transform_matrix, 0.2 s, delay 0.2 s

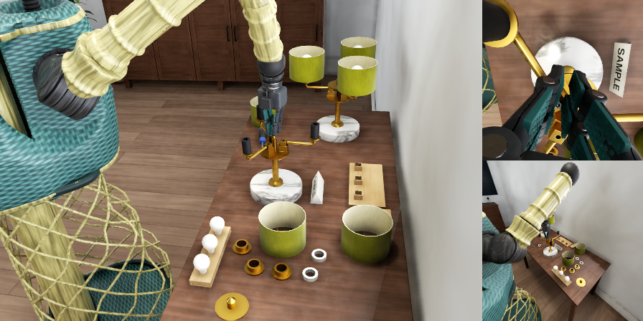R 649 -225 222, 0 1 -100, 55 -84 -1, 9. Base. Camera 0 -1370 937, 35 77 -53, 89 -46 -7
matrix: 0.837 0.548 -0.004 0.649 0.548 -0.837 0.007 -0.225 0.001 -0.008 -1.000 0.222; gripper: 0.009
base: 0.000 0.000 0.000

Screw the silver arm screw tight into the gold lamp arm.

matrix: 0.966 -0.260 -0.001 0.652 -0.260 -0.966 0.001 -0.241 -0.001 -0.001 -1.000 0.221; gripper: 0.000
